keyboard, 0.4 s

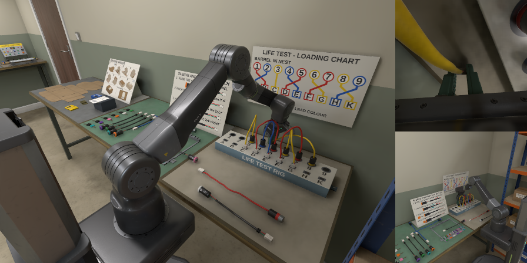R 361 580 876, 2 97 24, -91 12 -41, 16. Base. Camera 605, -1 51 86, 100 2 0

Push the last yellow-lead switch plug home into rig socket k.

> d1 r38 s7 q4 x16
